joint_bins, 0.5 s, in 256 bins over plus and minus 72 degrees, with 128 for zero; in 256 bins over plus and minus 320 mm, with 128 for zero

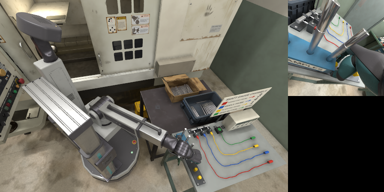R joints 85 100 125 21 -70 -36, 182 -670 108, 0 1 -100, 63 -78 -1, 30, tips 13 24 123, 24 69 123, 7 69 123, -9 32 78, -18 32 70. Torso joints 408. Base. Camera -235 -574 1020, 53 38 -76, 62 -79 3

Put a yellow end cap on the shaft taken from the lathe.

128 128 128 128 128 128 35 127 130 128 128 125 128 128 124 128 128 128 128 128 128 128 128 128 128 128
